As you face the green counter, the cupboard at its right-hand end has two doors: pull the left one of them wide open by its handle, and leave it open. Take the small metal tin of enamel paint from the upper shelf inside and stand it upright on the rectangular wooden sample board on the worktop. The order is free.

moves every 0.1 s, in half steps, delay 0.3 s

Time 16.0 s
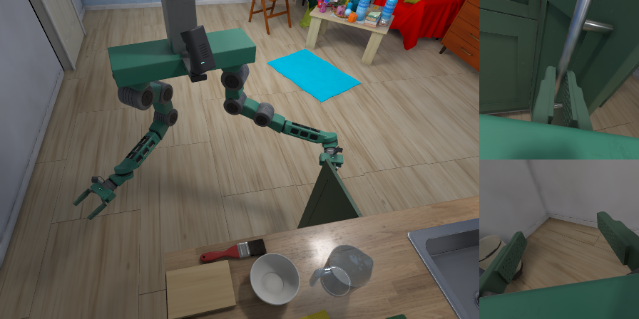C549 R331788411439519423421500562104e409757544 L624776452489512401401500511013e542748540

hold
L502498501
L503500511
L504500527
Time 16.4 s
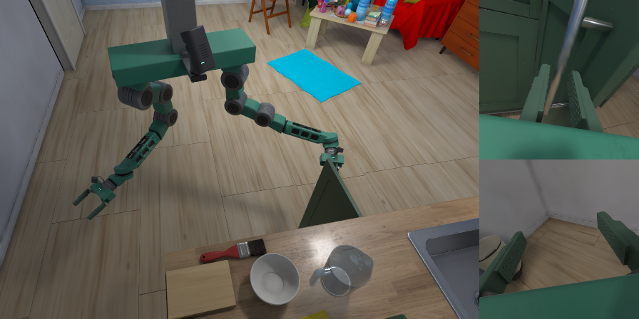C549 R331788411439519423422500562104e409757544 L624776452490513401401500510026e542748540

L504500544
L504500550
L505500548
L504500539
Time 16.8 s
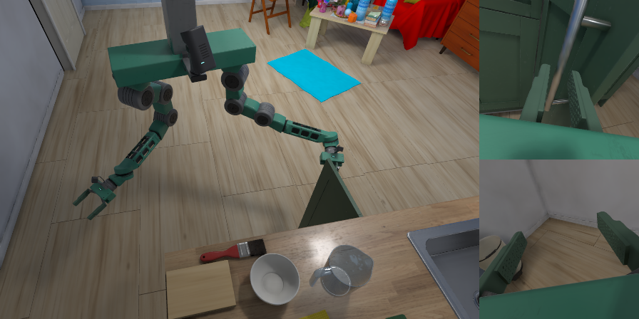C549 R331788411439519423422500562104e409757544 L625776456490513401401500510026e542748541

L503498522
L501500509
hold
hold
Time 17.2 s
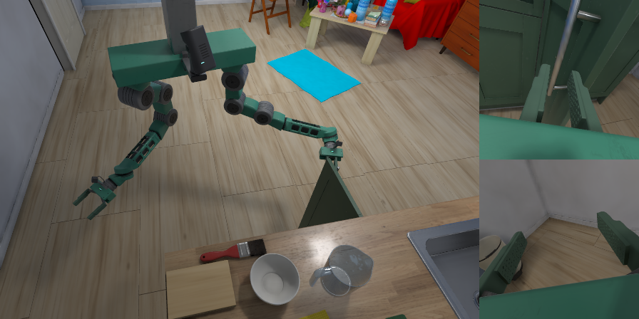C549 R331788411439519423422500562104e409757544 L626776464490513401401500510026e541748544

B500500502
B500501507
B501503516
B501505525
B502507534
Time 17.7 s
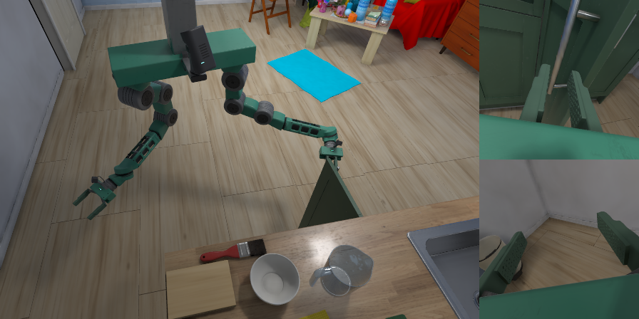C549 R331788411439519423421500562104e409757543 L626776465490513401401500510026e542748545

B502509541
B503511549
B503514557
B505516563
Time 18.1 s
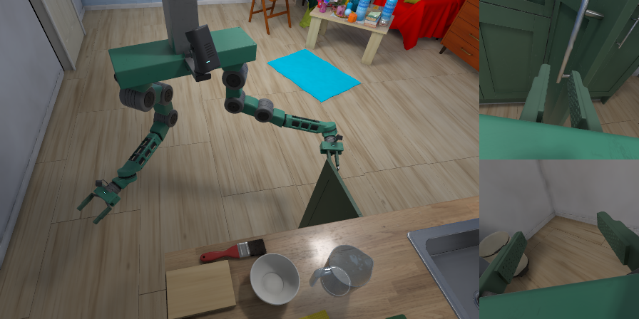C549 R343788402446519418417500556104e410757540 L633776479498513401400500502026e543748553

B507519569
B509521573
B511523578
B513525583
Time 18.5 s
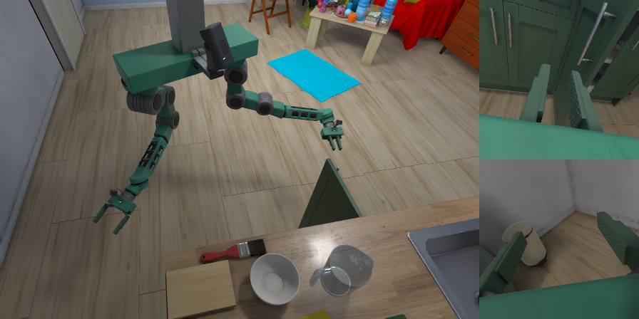C549 R371788388460519410409500541104e416757535 L645776512514513402401500486026e544748571

B516527585
B519528586
B523528587
B525527587
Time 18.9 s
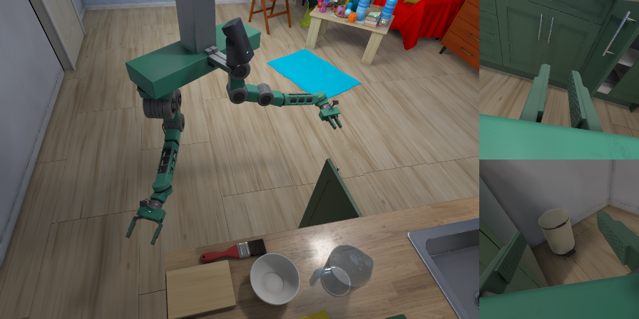C549 R417788375481519404402500519104e427757528 L655776557536513408407500464026e543748593

B527526586
B529525585
B531523582
B531520578
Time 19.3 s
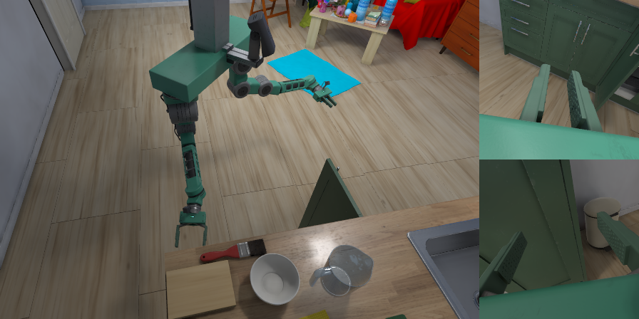C549 R472788371505519402400500495104e445757521 L658776607558513419419500442026e541748613

B531518575
B530515569
B528512563
B525510556
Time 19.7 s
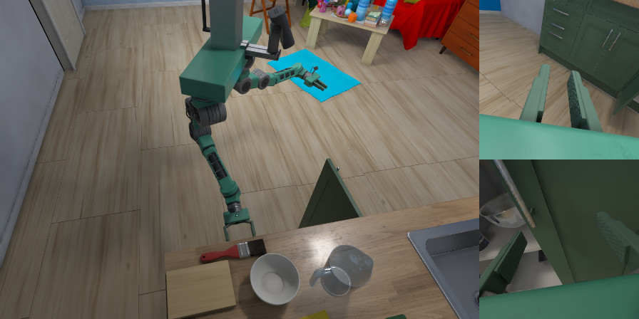C549 R527788377528519406404500472104e465757516 L652776649575513435435500424026e538748627

B523508549
B520506541
B516504534
B512503525
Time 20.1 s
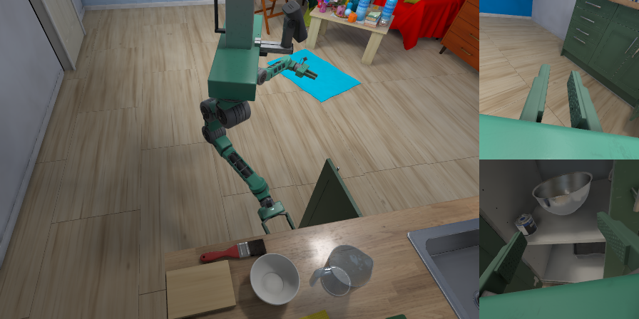C549 R567788387544519412411500455104e481757514 L643776678585513449449500414026e534748635

B507501517
B503500508
hold
hold
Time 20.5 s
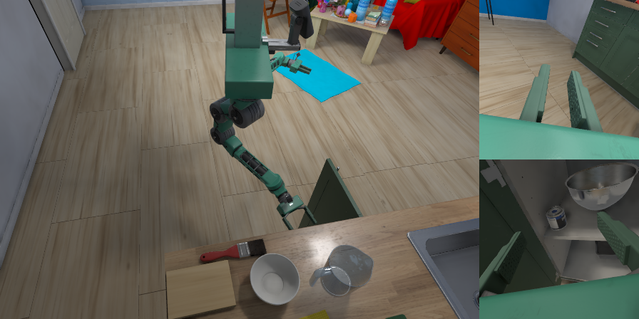C549 R587788395552519417415500447104e488757513 L636776691589513457457500410026e532748638

hold
hold
hold
hold
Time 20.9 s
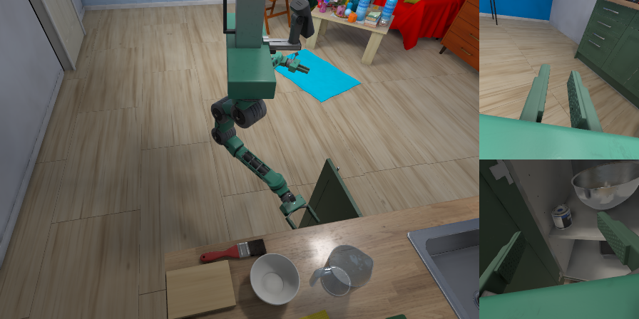C549 R588788395553519417416500446104e489757513 L635776691590513458458500409026e532748638

R505512485496496499490 L500500500500500500540
R513524466495490496500 L500500500500500500540
R522538446491486495500 L500500500500500500540
R530540434492480493500 L501500498500500500540
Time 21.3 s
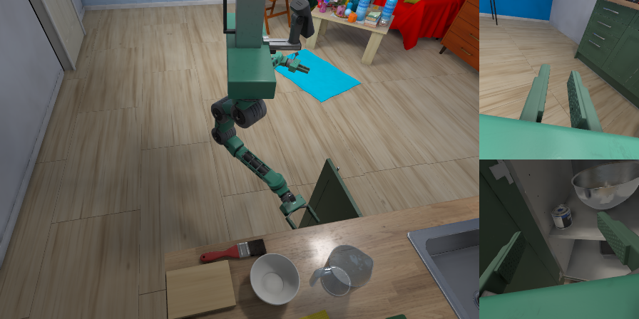C549 R588788395553519417416500446104e489758513 L635776691590513458458500409026e532748638

R535552421493476496500 L501500498500500500540
R538554411497470497500 L501500498500500500540
R542556404501466503500 L500500500500500500540
R542552404506464506500 L500500500500500500540
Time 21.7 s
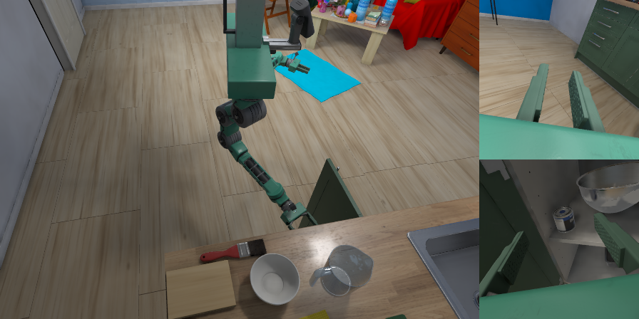C549 R593795385562513422422500438094e502764507 L635776692590513458458500409037e532748638

R540546412511464512500 L500500500500500500540
R533538425512466515500 L501502498500500500538
R527528439511472516500
R520522452511476516500 L500500500
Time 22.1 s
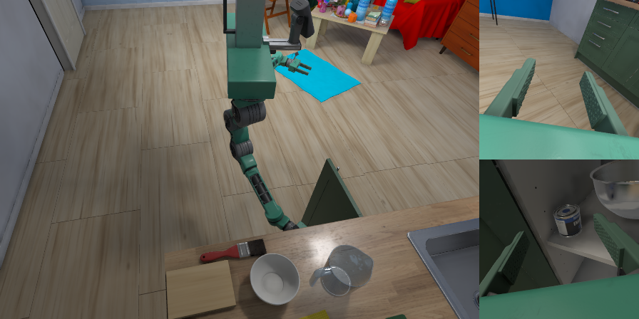C549 R601805368577514437437500422094e516766486 L635776692590513458458500409067e532748638

R514516465508482515500
R510512476507488511500
R504508487504494508500
hold
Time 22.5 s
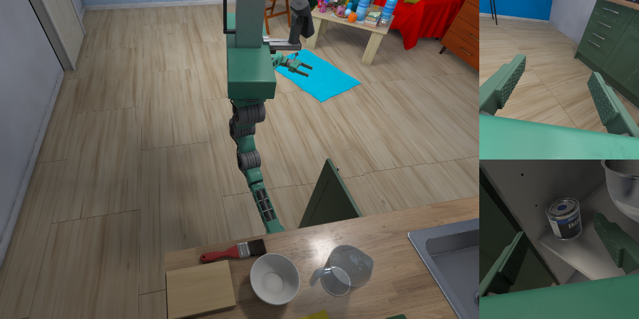C549 R605810356585526454452500412094e522764469 L635776691590513458457500410100e532748638

R500500500
hold
hold
R511508493500496500500
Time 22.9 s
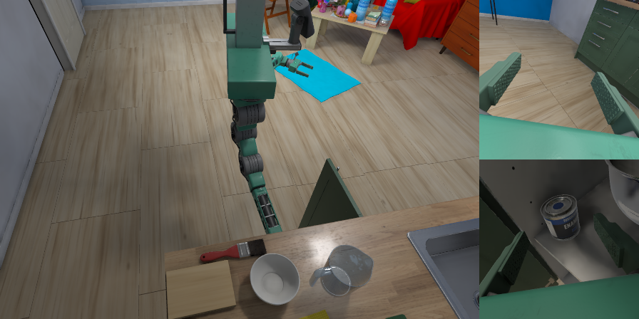C549 R606811354585530458456500410094e523763466 L635776691590513458457500409104e532748638

R523518487500494500500
R537530477500492500500 L500500500
R547534473500492500500
R549534472500494500500
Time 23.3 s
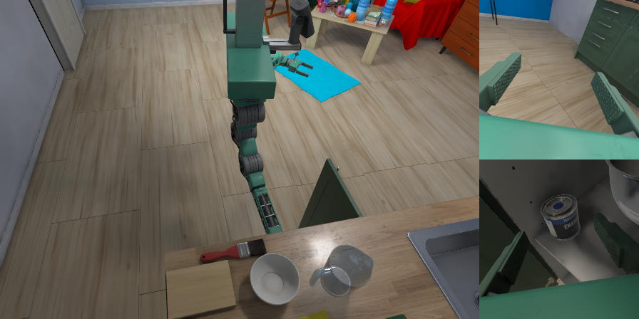C549 R607812353586530459457500410094e524762463 L635776692590513458458500409104e532748638

R550530477500496500500
R547524480
R542520482
R536514487
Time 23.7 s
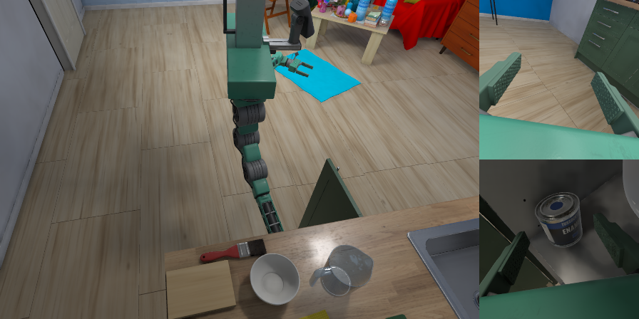C549 R616818348588530463461500408094e530761452 L635776691590513458457500409104e532748638

R529510489500500500476
R522508490
R517504493
R510504495
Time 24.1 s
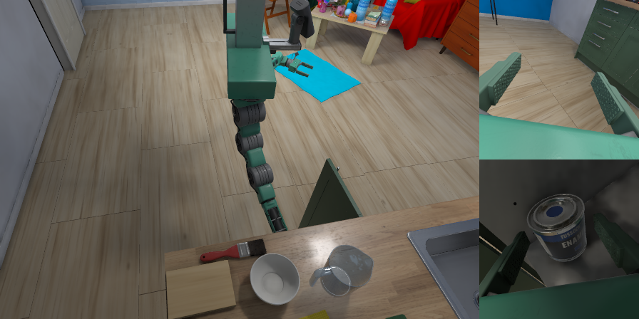C549 R624821345588530463462500408094e534759445 L635776691590513458457500409104e532748638

R505500497
hold
R500500500500500500476
hold
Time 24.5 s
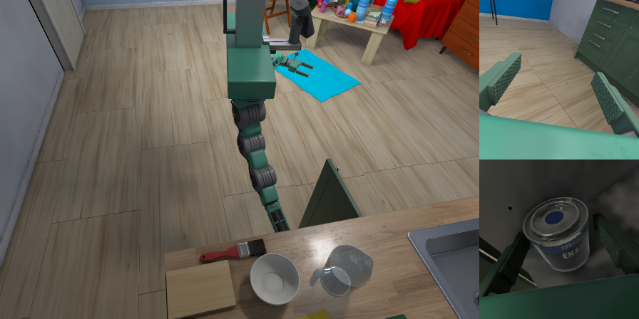C549 R627822344588530464462500408085e536758442 L635776691590513458458500409104e532748638

hold
hold
R497498501
R495488503
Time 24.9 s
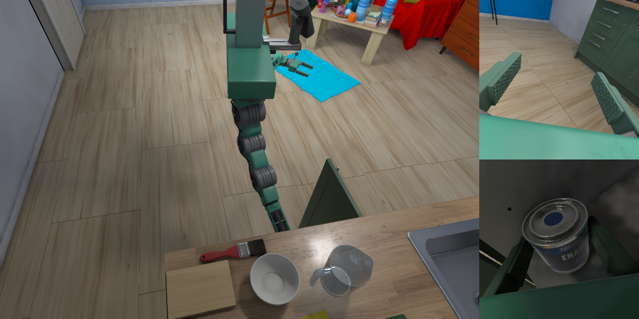C549 R627822344588530463462500408073e536758442 L635776691590513458458500409104e532748638

R492476504
R489468507
R487472506
R489482507
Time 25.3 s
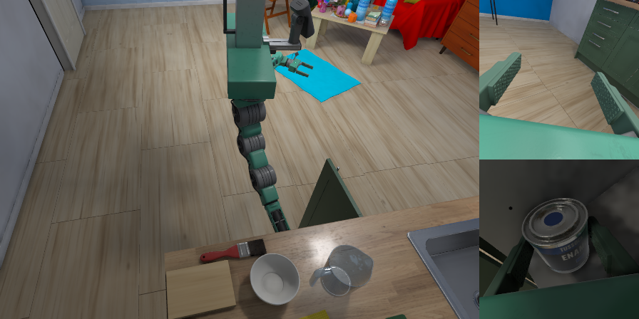C549 R626821345588530464462500408073e535758444 L635776692590513458458500409104e532748638

hold
R500494500
hold
hold
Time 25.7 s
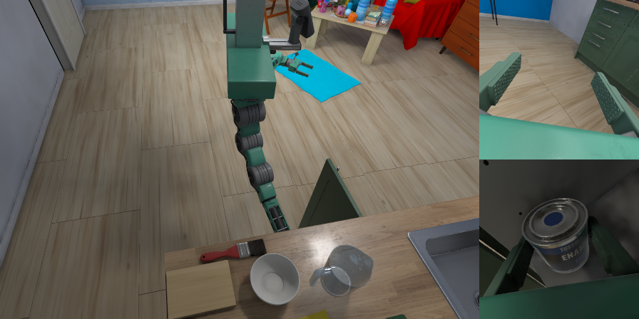C549 R624817346588530464462500408073e533759448 L635776692590513458458500409104e532748638

hold
R488496511
R473492525
R455492540500502500500
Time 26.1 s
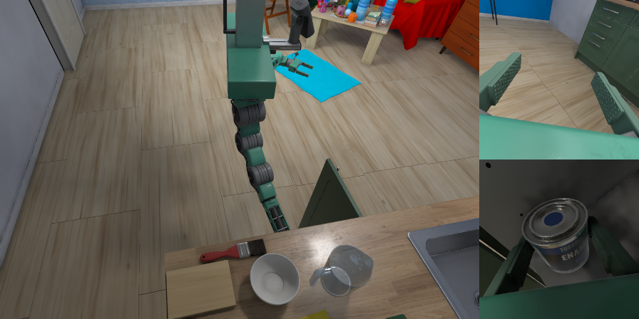C549 R624817346588530464462500408073e533759448 L635776692590513458458500409104e532748638

R441494550500504500500
R426494558499512497500
R415494560499524497500
R401494564499538497500e444522644
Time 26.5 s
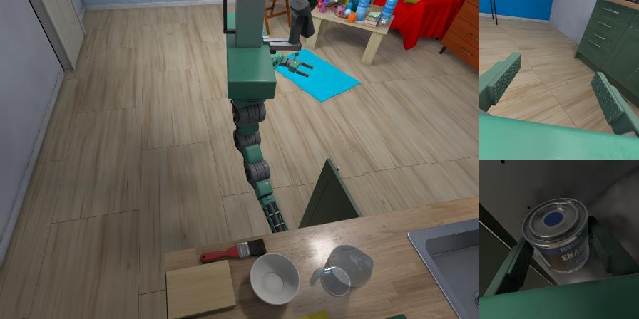C549 R617816352587531462460500408073e528762457 L635776691590513458458500409104e532748638

R389496566500548500500e440512655
R382496568500554500500
R381494568498556499500
R381494568499556497500
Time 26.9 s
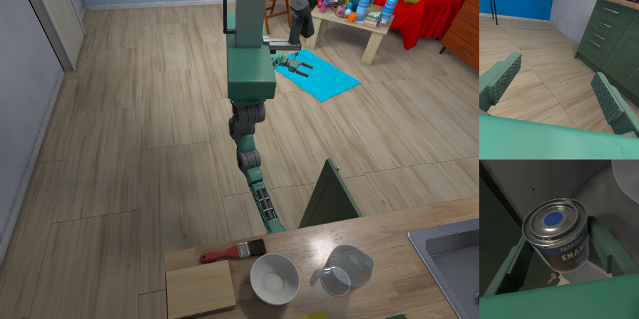C549 R599815364578530445442500418073e518765482 L635776692590513458458500409104e532748638

R379492565499556497500
R378484563500556500500
R381472553498554499500e446456579
R389454537498550499500e450470568
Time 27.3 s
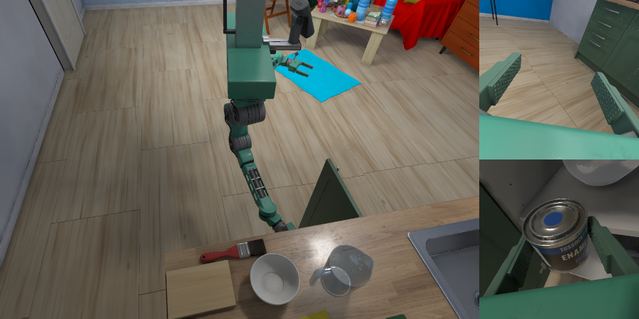C549 R576814377554530421417500444073e507760507 L635776692590513458458500409104e532748638

R399444523498544499500
R405430513500540500500
R408414503500540500500
R410396491500538500500
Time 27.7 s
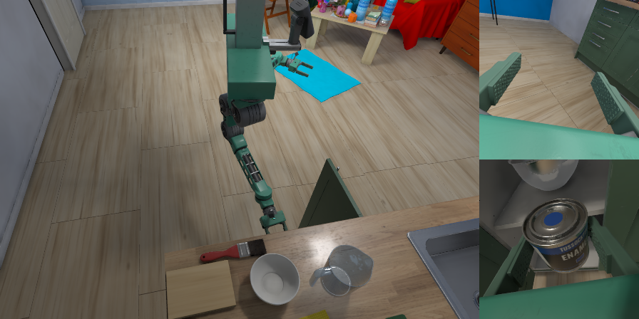C549 R555807385526530408404500473073e498753521 L635776692590513458458500409104e532749638

R418388479499536502500
R423384472499532502500
R427382472500532500500
R427380472500530500500
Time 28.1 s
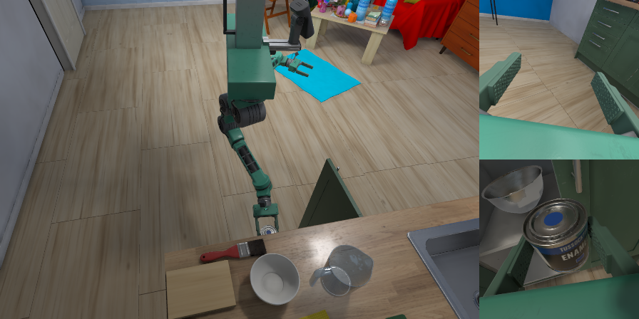C549 R539789385503530405400500497073e495752528 L635776692590513458458500409104e532749638

R429380474500530500500
R429382474499530502500
R429380474497530501500
R427382473499530502500
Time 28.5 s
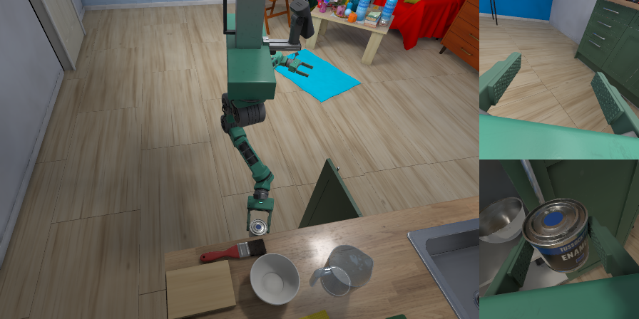C549 R525768380485531406401500516073e500753527 L635776692590513458458500409104e532749638

R429380474500530500500
R429382472500530500500
R430382468498530499500
R430388458497528501500
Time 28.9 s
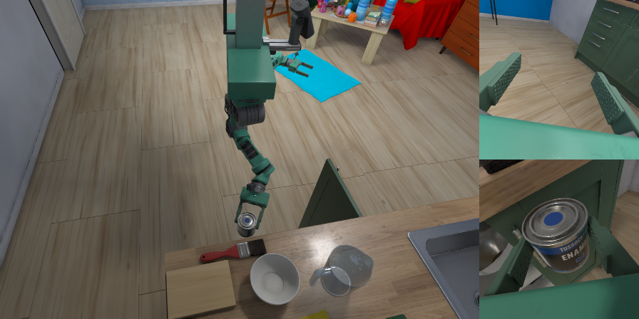C549 R512746376467531411406500535073e507756518 L635776692590513458457500409104e532749638

R431394448499528502500
R434404432499524502500
R439414417500522500500
R444430401498518499500
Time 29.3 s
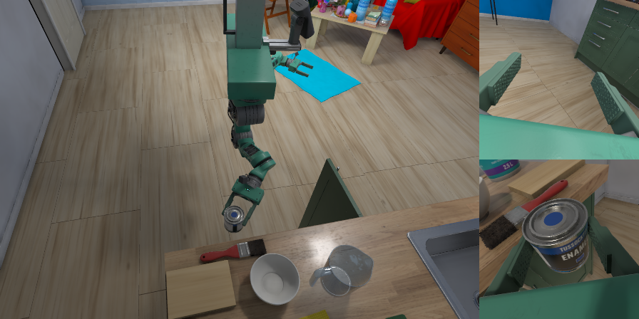C549 R499725368451530418414500551073e514757498 L635776692590513458457500410104e532749638

R451444387498514499500
R458462379499508502500
R466472375499506502500
R471484377
